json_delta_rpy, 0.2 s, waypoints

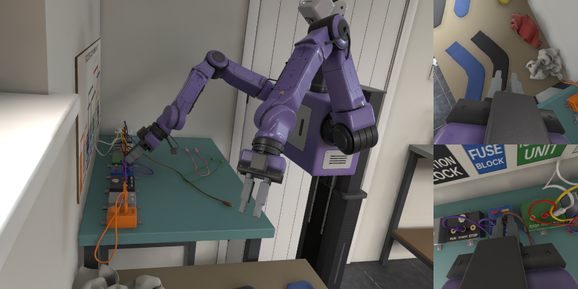R 666 -131 891, 69 -5 -72, -7 -100 0, 10. L 466 445 993, 34 42 -84, 77 -64 -1, 20. Base. Camera 777 1058 1349, -32 -90 -31, -95 30 11

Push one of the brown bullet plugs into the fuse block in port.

{"right": {"position": {"x": 0.1, "y": 0.0, "z": -9.2}, "grip": 0.00}}
